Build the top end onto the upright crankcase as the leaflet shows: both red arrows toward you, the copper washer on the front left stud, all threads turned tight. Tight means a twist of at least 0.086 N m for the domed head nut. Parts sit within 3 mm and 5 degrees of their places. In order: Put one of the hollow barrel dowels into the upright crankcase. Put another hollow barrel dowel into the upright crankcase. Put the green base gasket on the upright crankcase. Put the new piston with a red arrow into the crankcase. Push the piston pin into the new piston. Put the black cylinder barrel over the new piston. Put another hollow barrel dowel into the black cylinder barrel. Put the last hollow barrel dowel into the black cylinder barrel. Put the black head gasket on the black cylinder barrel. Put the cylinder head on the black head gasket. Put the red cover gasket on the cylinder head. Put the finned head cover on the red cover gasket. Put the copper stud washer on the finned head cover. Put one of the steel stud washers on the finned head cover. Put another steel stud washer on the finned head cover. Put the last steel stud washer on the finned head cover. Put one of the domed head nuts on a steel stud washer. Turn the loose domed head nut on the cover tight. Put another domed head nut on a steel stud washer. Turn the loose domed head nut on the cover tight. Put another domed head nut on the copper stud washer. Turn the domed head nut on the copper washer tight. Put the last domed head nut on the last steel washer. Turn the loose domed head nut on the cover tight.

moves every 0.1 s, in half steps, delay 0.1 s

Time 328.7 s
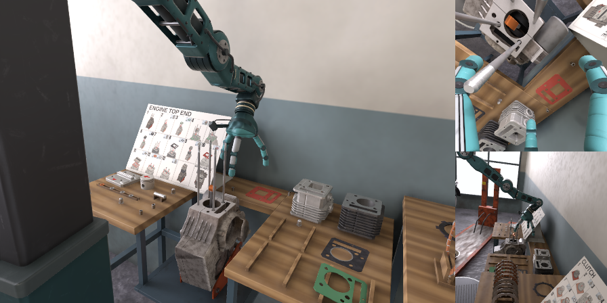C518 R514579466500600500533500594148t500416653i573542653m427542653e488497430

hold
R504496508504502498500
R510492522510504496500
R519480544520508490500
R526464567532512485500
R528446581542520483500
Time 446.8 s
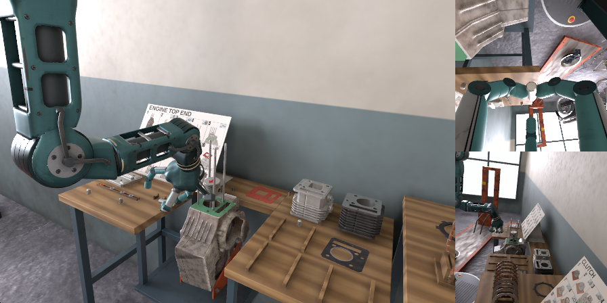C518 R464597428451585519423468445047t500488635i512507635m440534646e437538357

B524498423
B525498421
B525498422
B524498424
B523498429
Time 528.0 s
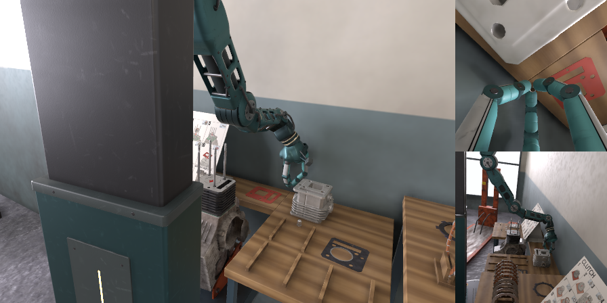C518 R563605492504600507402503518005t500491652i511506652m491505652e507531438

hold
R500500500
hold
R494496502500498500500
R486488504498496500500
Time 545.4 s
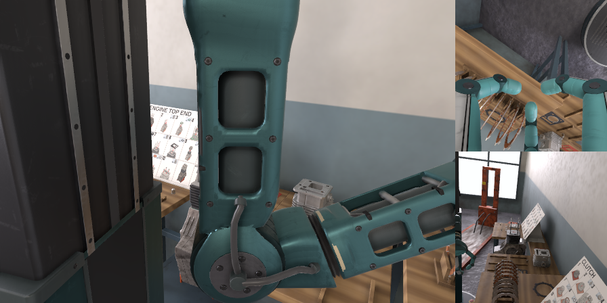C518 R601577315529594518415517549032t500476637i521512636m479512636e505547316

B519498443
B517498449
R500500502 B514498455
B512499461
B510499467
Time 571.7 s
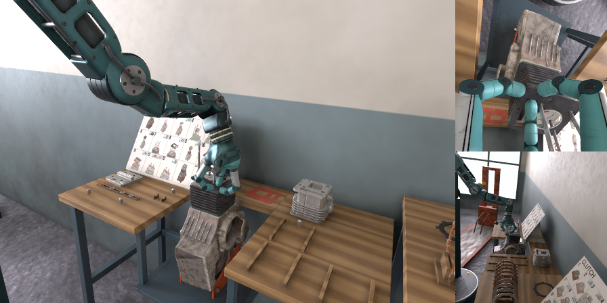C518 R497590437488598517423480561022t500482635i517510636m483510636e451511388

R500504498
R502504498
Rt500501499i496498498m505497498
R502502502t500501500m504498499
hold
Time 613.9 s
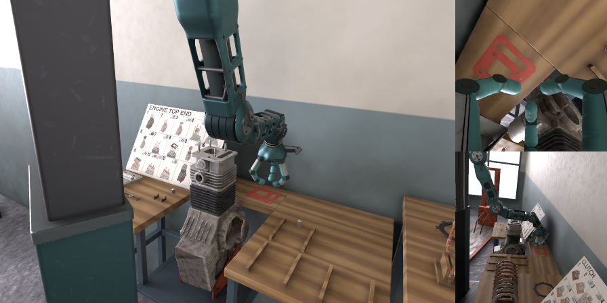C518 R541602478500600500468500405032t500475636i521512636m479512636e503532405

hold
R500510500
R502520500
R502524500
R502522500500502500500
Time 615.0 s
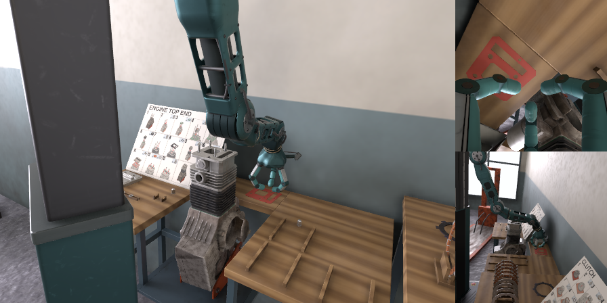C518 R541607477500600500467500406032t500475636i521512636m479512636e504531406

R500524502
R502538502
R502548500500498498500
R500546500
R500536498
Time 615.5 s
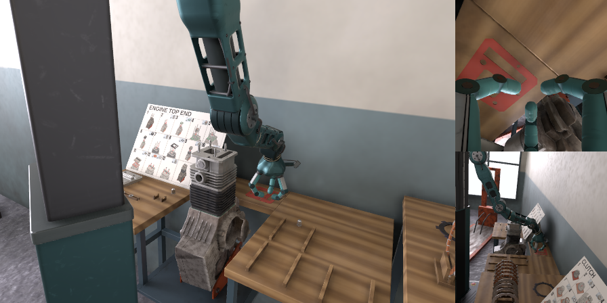C518 R541616478500600500467500405032t500475636i521512636m479512636e506529409

R500524500
R500516498
R500508500
hold
hold
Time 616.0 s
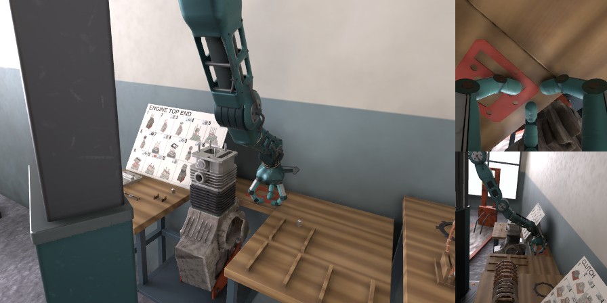C518 R541620478501600500468500405032t500476636i521512636m479512636e508527413

Rt500503500i498499500m502499500
Rt500505500i496498500m504498500
hold
Rt500504500i496498500m504498500
Rt500503500i496498500m504498500
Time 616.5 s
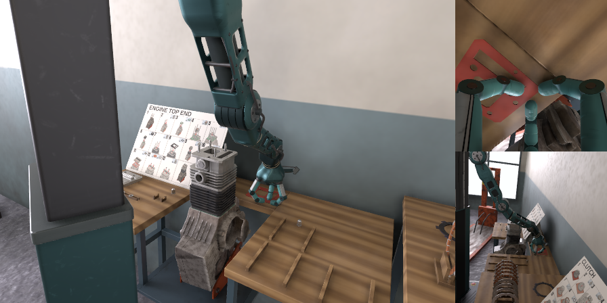C518 R541620478501600500468500405024t500480636i517510636m483510636e508527413

Rt500498500i500500501m500500501
Rt500500499i497499498m503499498
Rt500502498i496498497m504498497
Rt500504499i495497498m504497498
Rt500504499i497498499
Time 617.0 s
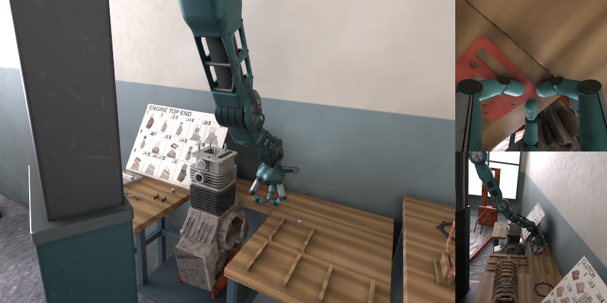C518 R541621478501600500468500405020t500480636i515508635m484509635e508527413

Ri498499499
R498498498
R498494498
R500484502
R502474502
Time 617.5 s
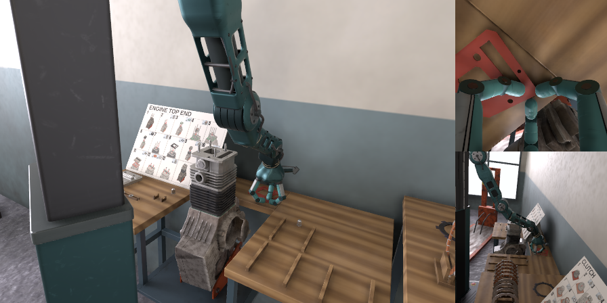C518 R541620477500600500468500405018t500481636i514508635m485509636e507528412

R500462500
R500456498
R500460500
R500472498
R500486500
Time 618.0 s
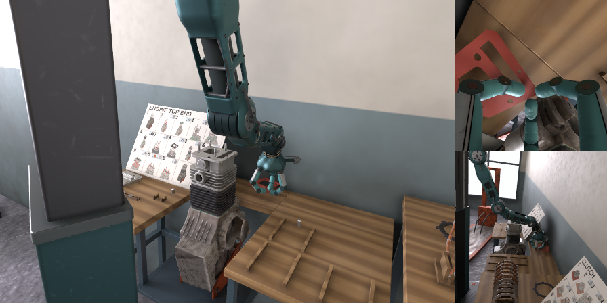C518 R541610478501600500468500405018t500481636i514508635m485509636e504530407

hold
hold
R502492498
R504480496
R506462494500502500500
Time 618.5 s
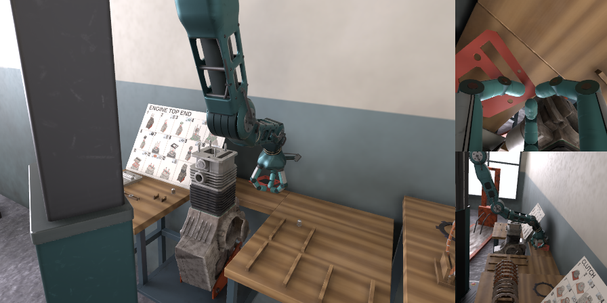C518 R541608477501600500468500405018t500481636i514508635m485509636e504531406

R510444492
R512422486500502500500
R514404480
R515386476500502500500
R515380472500504502500
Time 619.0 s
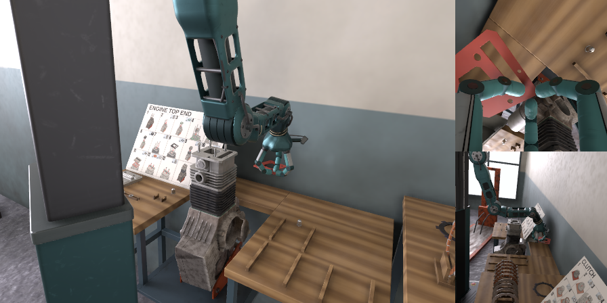C518 R544589474501600500466501406018t500481636i514508635m485509636e502533402

R513380470
R511384472498504500500
R509400476
R508422480
R506446486
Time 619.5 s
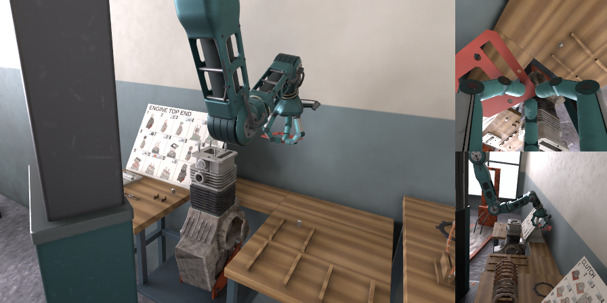C518 R547560467501600501463501407018t500481636i514508635m485509636e505532402

R504464490
R502484494
R500494498500502500500
hold
R500500502
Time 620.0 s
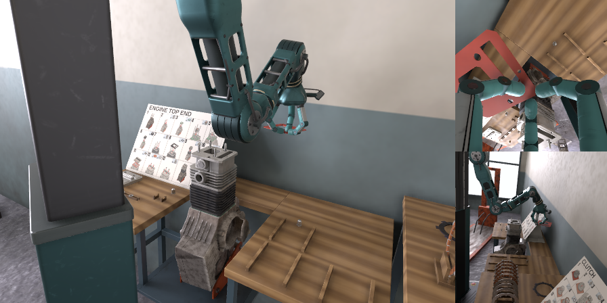C518 R548554465501600500463501407018t500481636i514508635m485509636e507531403

hold
B494500505
B484500514
B471499525
R490496496 B460499535
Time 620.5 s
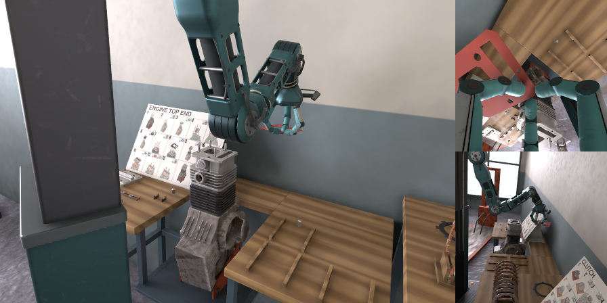C518 R543555465500600500465500406018t500481636i514508635m485509636e504531402

B449498542
B442498549
B436497554
R500498498 B433496557
R500500500500498500500 B432496558
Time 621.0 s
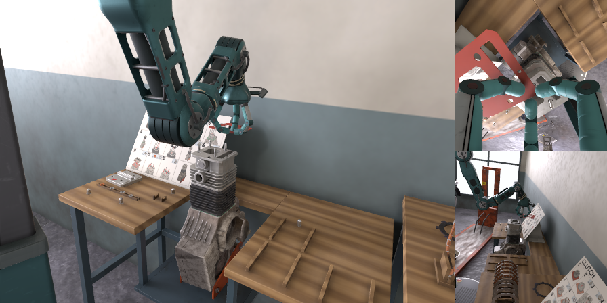C518 R501554458501600500481500402018t500481636i514508635m485509636e477531391

B433496556
R500498498 B437497552
B442497548
B450498541
B460498533
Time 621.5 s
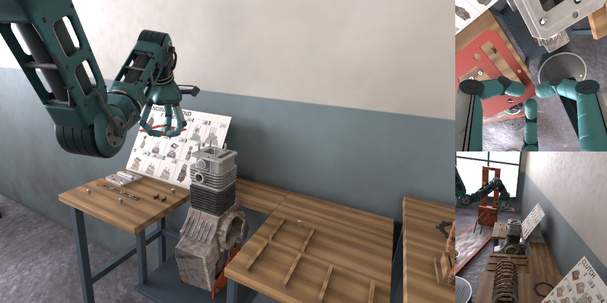C518 R456554441501600501502501400018t500481636i514508635m485509636e445531371

R506504504 B470499524
B482499515
R506504504
R506502504
hold
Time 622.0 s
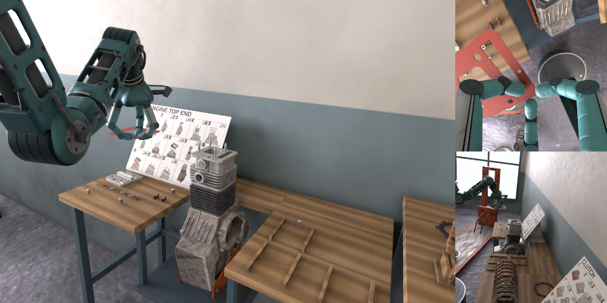C518 R444554433501600501508501400018t500481636i514508635m485509636e434531360

hold
R498498498500502500500
hold
hold
hold
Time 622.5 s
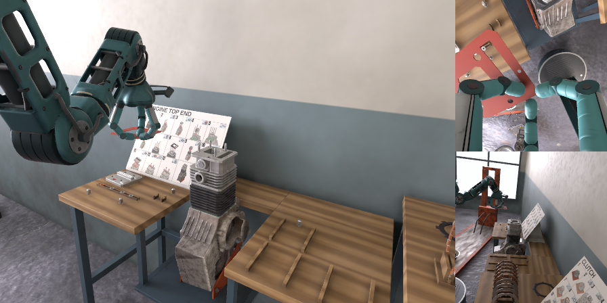C518 R444554433501600500507500400018t500481636i514508635m485509636e434531361

hold
R510502510 B500500500
R520502520500502500500
R541502533500504500500
R559504547500504500500
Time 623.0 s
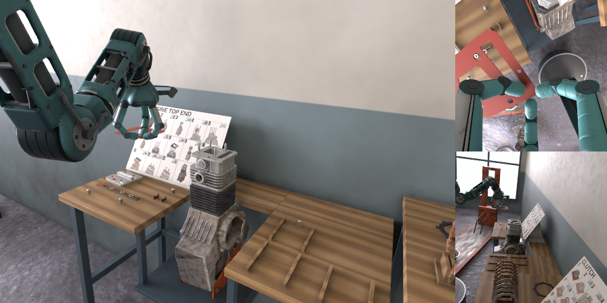C518 R447554436501600500506500400018t500481636i514508635m485509636e435530362

R583504562502506500500
R600506570502508500500
R603508562502508500500
R597510552502508498500
R577510536502506498500
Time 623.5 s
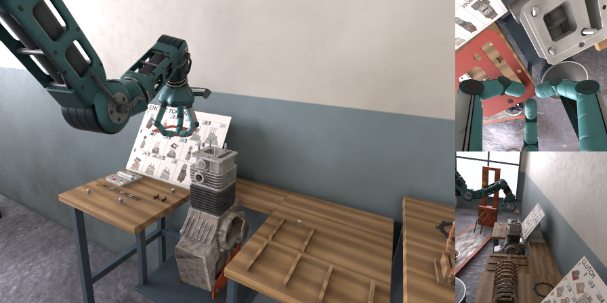C518 R470556452500600500500500400018t500481636i514508635m485509636e445522375

R557510523t500503498i498500499m504498498
R532510511
R514510506
R504506502500502500500
R500502500500502500500
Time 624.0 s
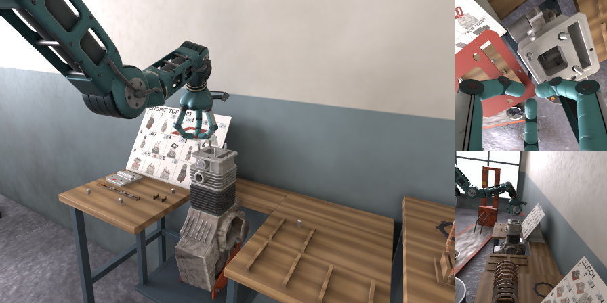C518 R480559457501600501498501400018t500481636i514508635m485509636e452516380

hold
hold
R506500492
R516500482
R527500467
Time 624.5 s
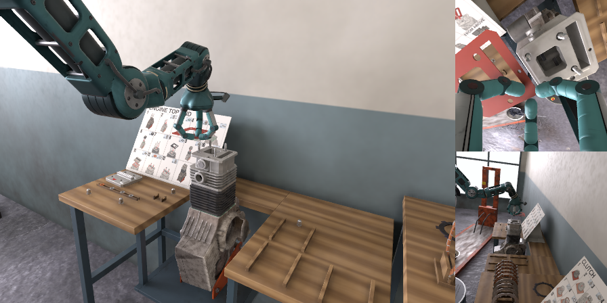C518 R481559456501600501497501400018t500481636i514508635m485509636e452516380

R535498459
R539498453
R541498451i498500499
R541498451i498500499
R539498453498500500500i498500499
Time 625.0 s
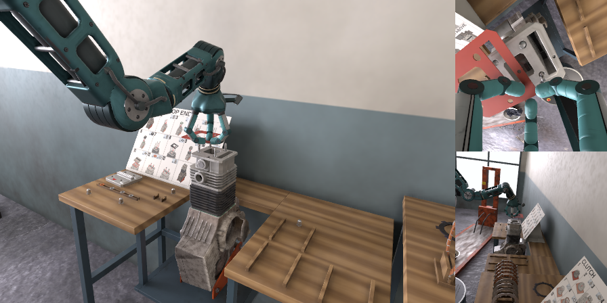C518 R491558445501600501497501400018t500481636i514508635m485509636e456520373

R535502457i498500499
R531504465i498500499
R519506478i498500499m504498497
R508506490i498500499m504498497
Ri498500499m504498497
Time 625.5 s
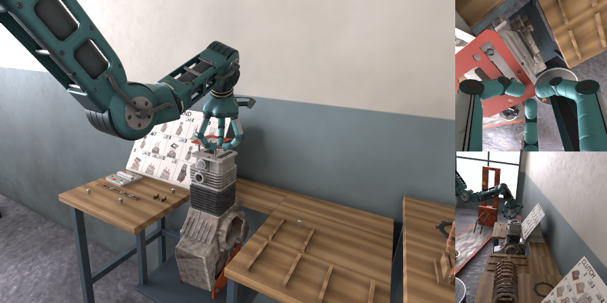C518 R498559436501600500497500400018t500481636i514508635m485509636e459522368

R500502500i498500500
Rt500501498i499501500m503499498
Ri499501500
R500500500t500501499m502499499
R500502500m502500499
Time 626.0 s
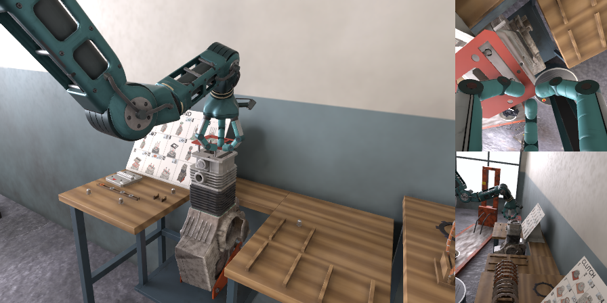C518 R498560436501600500497500400018t500481635i514508636m485509635e459522368

R500504500m502500499
R500508500
R500512500
R500516500
R500518500
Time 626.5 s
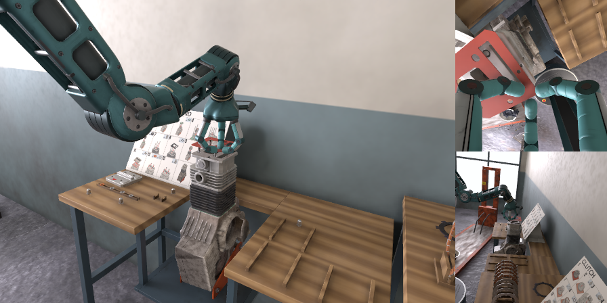C518 R498562436501600500497500400018t500481635i514508636m485509635e458522368

R500522500
R500522500
R500518500
R500512500
hold
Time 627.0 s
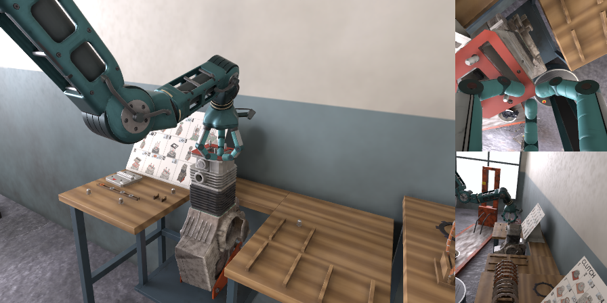C518 R498567436501600500497500400018t500481635i514508636m485509635e458523367

hold
R500500500
hold
Rt500501500
Rm501500500
Rt500499500i501500500m499500500
Rt500498500i501501500m499501500
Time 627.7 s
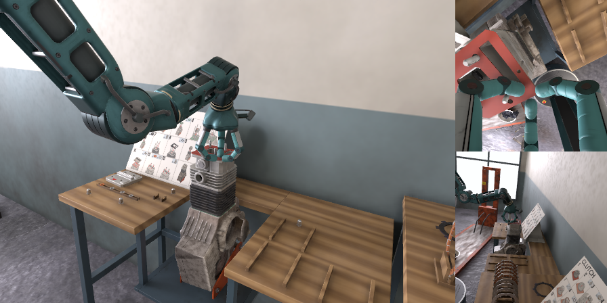C518 R498567436501600500497500400018t500481636i514508636m485509635e458523367

Rt500497500i502501500m498501500
Rt500497500i503502500m497502500
Rt500495500i507504500m495503500
Rm495503501
Ri504503501
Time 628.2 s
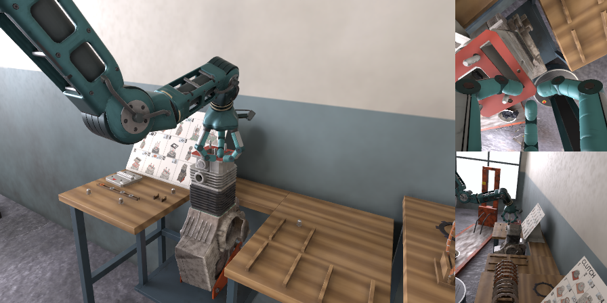C518 R498567436501600500497500400026t500477636i517510636m482511635e458523367

hold
Rt500500501
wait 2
R500496500
R500488500
R502474496
